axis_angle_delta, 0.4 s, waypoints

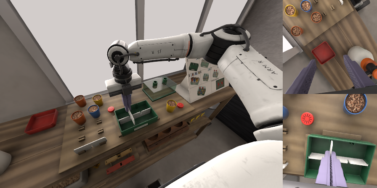R 448 -90 890, 0 -1 -100, 4 -100 1, 2. L 537 298 1118, 0 0 -100, -91 41 0, 70. Base. Camera 147 -33 1245, 69 -29 -66, -39 -92 0

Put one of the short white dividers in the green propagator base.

right position: 0.0 0.0 -3.0; rotation: 0.87 -0.30 0.39 0.1; gripper: 0.0
left position: -0.1 -0.1 0.0
base: -0.1 0.0 0.0
